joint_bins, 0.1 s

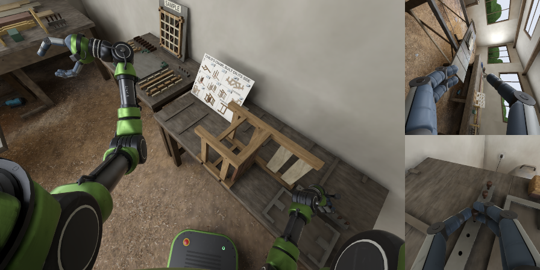R joints 31 -13 97 -42 -31 166, 367 -555 859, -15 -77 -62, -98 19 0, 3, tips 0 -9 145, 12 10 146, -12 12 147. L joints 15 43 82 -109 -77 -137, 566 597 1363, -40 87 -27, 12 34 93, 51, tips 0 35 145, 12 -34 146, -12 -34 147. Torso joints 705. Base. Head 8 55. Camera 105 11 1700, 56 8 -82, 14 -99 0

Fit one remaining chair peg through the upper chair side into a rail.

128 128 131 130 126 125 0 128 128 128 128 128 128 128 128 128 128 128 128 128 128 128 105 128 128 128 128 128 128 128 128 128 128 128 128 128 128 128
